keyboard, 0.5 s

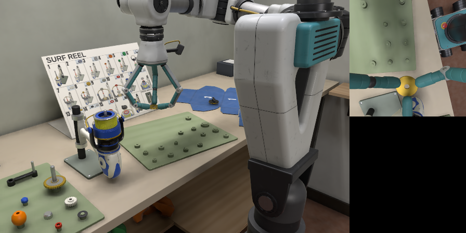R -54 329 783, 1 100 1, 0 1 -100, 24, tips 0 -18 166, 16 9 167, -17 9 167. Camera 486, 0 39 92, 100 -1 0

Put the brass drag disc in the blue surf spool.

> a86 r33 s61 e10 x15 index 1 -1 0
